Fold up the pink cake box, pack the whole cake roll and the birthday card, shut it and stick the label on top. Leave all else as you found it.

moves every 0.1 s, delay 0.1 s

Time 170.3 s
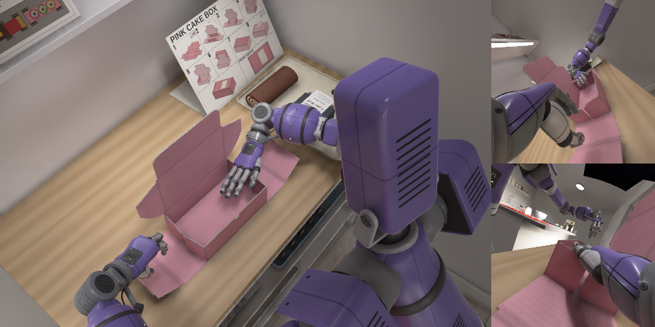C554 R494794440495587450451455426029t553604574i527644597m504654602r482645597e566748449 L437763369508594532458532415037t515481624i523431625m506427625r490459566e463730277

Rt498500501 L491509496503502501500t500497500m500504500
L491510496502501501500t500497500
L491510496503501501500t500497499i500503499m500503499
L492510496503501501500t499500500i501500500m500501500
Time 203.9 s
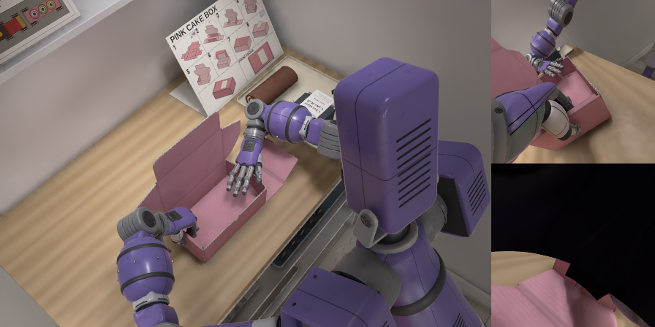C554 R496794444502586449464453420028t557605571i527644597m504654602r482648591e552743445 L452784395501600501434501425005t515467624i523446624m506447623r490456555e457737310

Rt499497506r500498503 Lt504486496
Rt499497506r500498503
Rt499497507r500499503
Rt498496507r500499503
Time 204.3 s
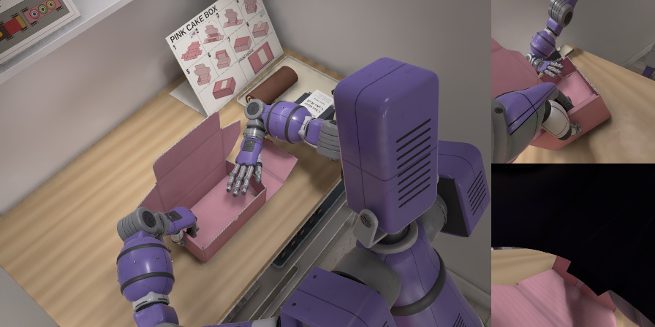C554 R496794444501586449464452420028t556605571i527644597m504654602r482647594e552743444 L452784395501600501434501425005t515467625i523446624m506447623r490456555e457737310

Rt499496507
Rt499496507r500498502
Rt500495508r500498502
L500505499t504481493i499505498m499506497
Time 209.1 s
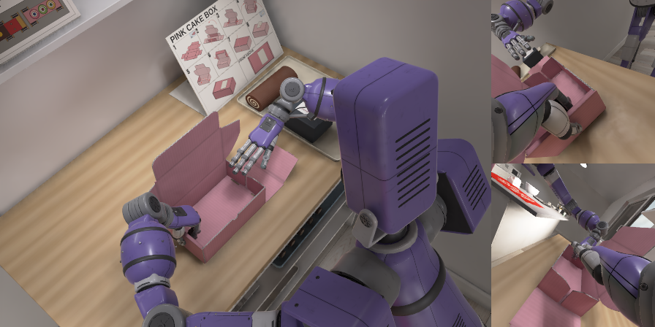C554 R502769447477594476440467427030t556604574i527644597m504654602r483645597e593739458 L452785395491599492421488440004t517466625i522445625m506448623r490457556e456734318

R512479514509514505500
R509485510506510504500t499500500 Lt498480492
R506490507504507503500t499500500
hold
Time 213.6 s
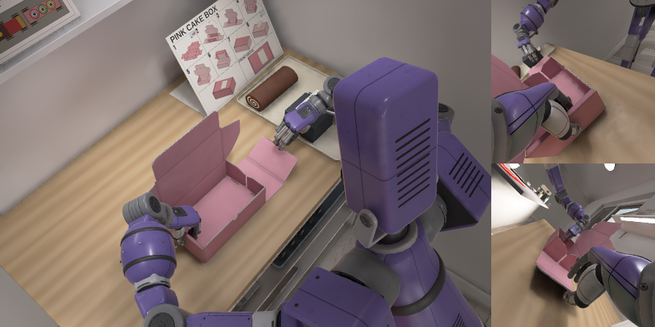C554 R521782473452587487434455440026t515526624i524567625m506567625r490540566e615739454 L452785395491599492421488440004t516466625i523445624m506448623r490457556e456734318

R493516492t500505500i500495500m500496500
R492508491
R492502491499499501500i500495500m500496500
R495498494498498501500t500504500i500495500m500496500
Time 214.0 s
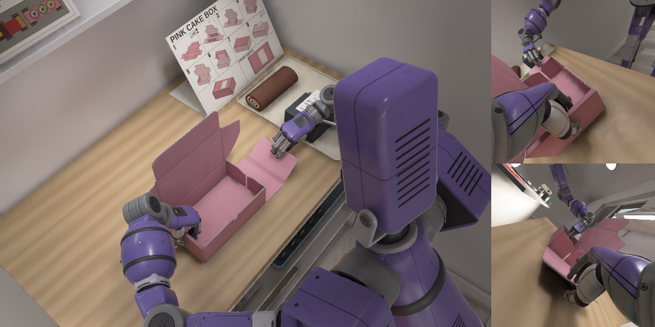C554 R518789470452587487434455440019t515530624i524564625m506564625r490540566e613743453 L452785395491599492421488440004t516466625i524446624m506448623r490457556e456734318

R498495498498498501500i500495500m500496500
R500494500498499501500t500503500i500495500m500496500
R499494499498499501500t499504500i500495500m500496500
R498495498i500495500m500496500
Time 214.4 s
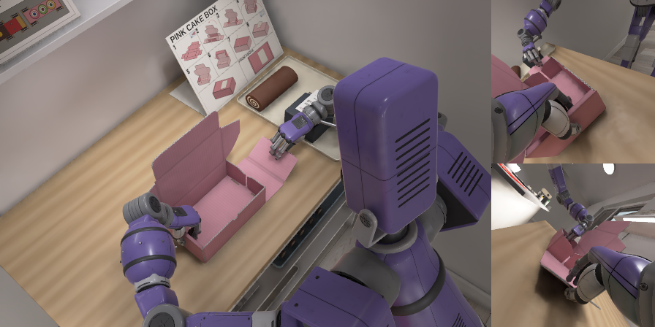C554 R517787468451586484436452440011t516533624i524558625m506560625r490540566e612743453 L452785395491599492421488440004t516466625i524446624m506448623r490457556e456734318

R497496497t500504500i500494500m500496500
Rt500501500m500496500
Rt500499500i499499499m500496500
Ri499500499m500495500
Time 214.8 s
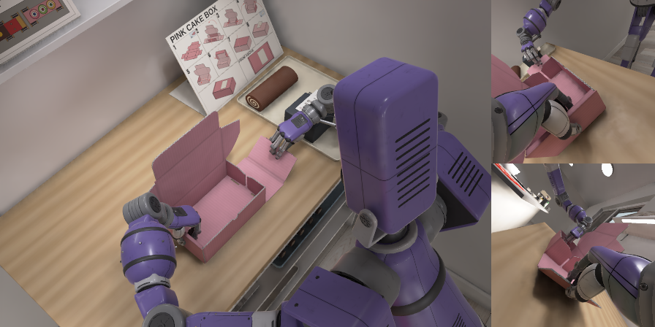C554 R516785467451585483437451440004t515535625i525553626m506555625r490540566e612743453 L452785395491599492421488440004t516466625i524446624m506448623r490457556e456734318

Rt501507498i499496499m500499499
R499499500t501512496i499493498m500499498r500500497
R497497498t502516495i498492497m500498497
R496496496t501513496i498492497m500496498r500500497
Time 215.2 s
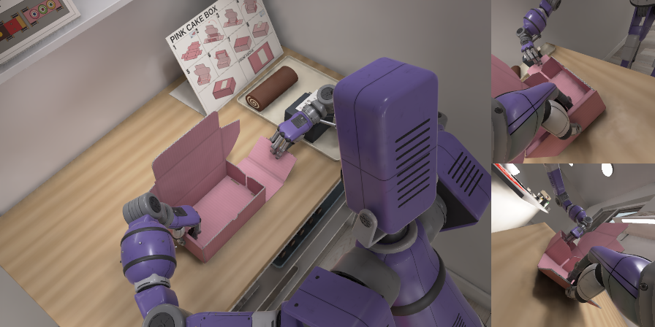C554 R516785467451585482437451440001t515536624i524552626m506553625r490540565e612743453 L452785395491599492421488440004t516466625i524446624m506448623r490457556e456734318

R495494495r500500497
R492491492502500497500i498492497r500500497
R489486488504500493500r500500497
R485481485505499490500e493484509
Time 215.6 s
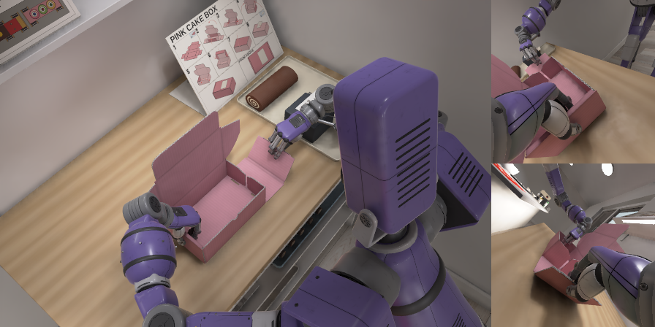C554 R514782465452586483436453439000t515538624i524551626m506552624r490540561e612742453 L452785395491599492421488440004t516467625i524446624m506448623r490457556e456734318

R483479483505498488500r500501497e486483511 Lm500502499
R482477481506498487500
R481477481507498487500 Lt497480492
R480477480507497487500t503511497r500501498
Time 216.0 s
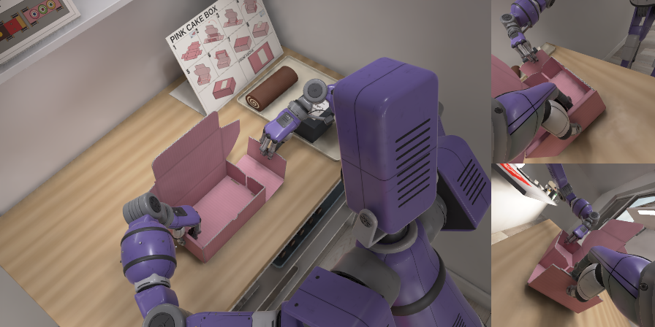C554 R508774458468594490431469435000t514538624i524550625m507553625r490541558e607736458 L452785395491599492421488440004t516466625i524446624m506448623r490457556e456735318

R480479479506497487500
R480481478504497488500
R479484477503497490500r499501499
R478488477503497492500
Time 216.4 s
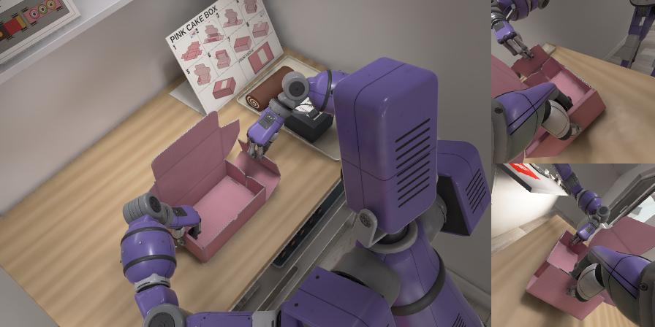C554 R501765450486599498430488430000t514537624i524551625m507553625r490542556e594732461 L452785395491599492421488440004t516466624i524445624m506448623r490457556e456735318

R477492476502496493500
R478496476500496494500t502507498i499495499m500498499
R480498478499497495500t500501500i500499500m500499500r501500500
R485500484499497497500t500499500i499498499m500501500
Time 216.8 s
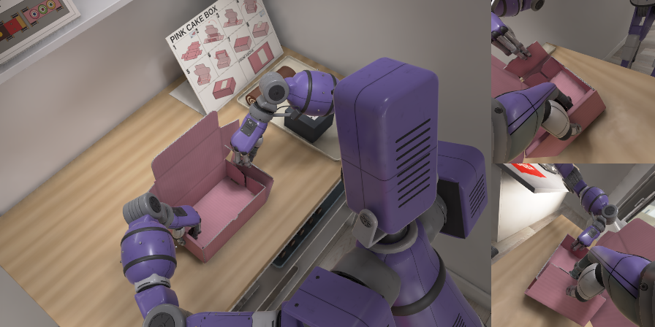C554 R492761440497600501432499427001t514537624i525554626m507553625r489543555e579730460 L452785395491599492421488440004t516466624i524445624m506448623r490457556e457735318

R494502494499498498500t500500499i499500499m500502500
R501502502t500503499i499501499m500504500
R505502506t500503499i500505500m500504500
R506502508498500501500t501498499i500512499m500509501r500498504
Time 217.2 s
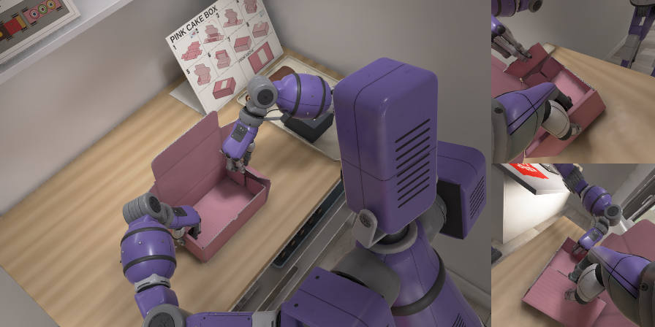C554 R489760437501600501434501425009t514530625i524553626m507554625r490543555e573729459 L452785395491599492421488440004t516466624i524445624m506448623r490457556e456735318

R507500509498500502500t501494499i501518497m500511501r500499505e512498503
R509497511497501504500t502492499i500515497r500500507
R511494514495502508500t502494499i500507499m500505500r500499506
R514491517492503511500t501497499i499500501r500499505
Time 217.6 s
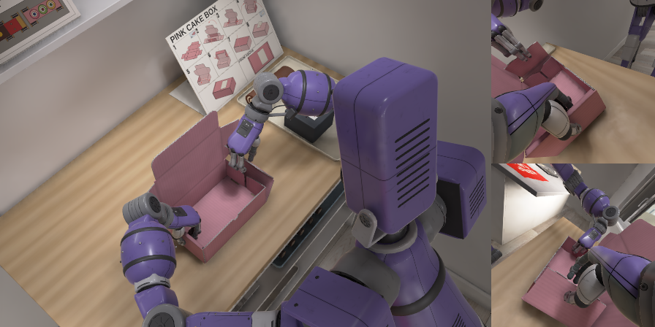C554 R492760440497600498434497425027t515524624i524568624m507565625r490542560e579729460 L452785395491599492421488440004t516466624i524445624m506448623r490457556e456735318

R517487521491503512500
R521486525490502513500
R525488529490502514500t500502501i500499500r500500501
R529494534490503515500t499503501 Lt498480493i498508497
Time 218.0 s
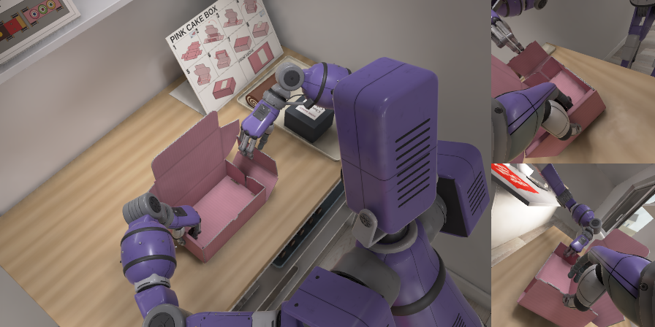C554 R499755448480597487433477429031t516521623i523568625m507567625r490541565e592731461 L452785395491599492421488440004t516466624i524445624m506448623r490457556e457735318

R534503538492503514500t499504501
R534513538493503513500e534503493
R530522534493502512500t500502500e525506492
R522531526493501511500e513512492
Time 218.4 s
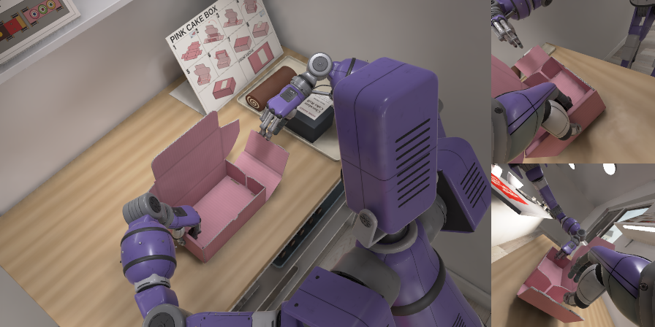C554 R512755462460589477438455436027t515525624i523567625m507567625r490541566e608733458 L452785395491599492421488440004t516466624i523445624m506448623r490457556e457735318

R515540517494500509500
R509541510495499506500
R506534506495499504500
R503522504497499503500
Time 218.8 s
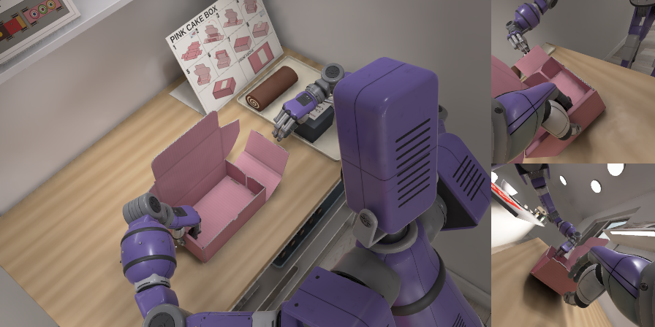C554 R519769470447579470445441441026t515526624i523567625m507567625r490541566e610740455 L452785395491599492421488440004t516466624i523445624m506448623r490457556e457734318

R501510502
R500503500500500500500
hold
hold
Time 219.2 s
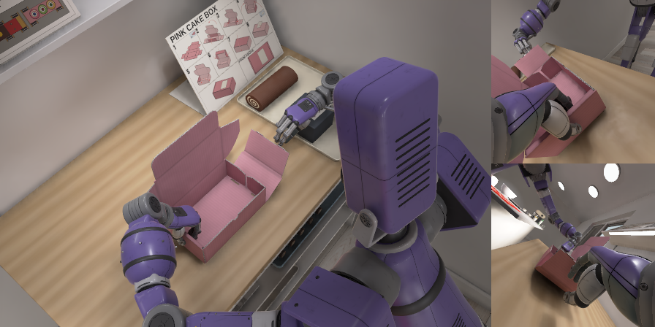C554 R520775471445577467447438443026t515526624i523567625m507567625r490541566e608743454 L452785395491599492421488440004t516466624i523445624m506448623r490457556e457734318

R495504497
R490508491499499500500
R485512485497498500500
R482513482497497500500
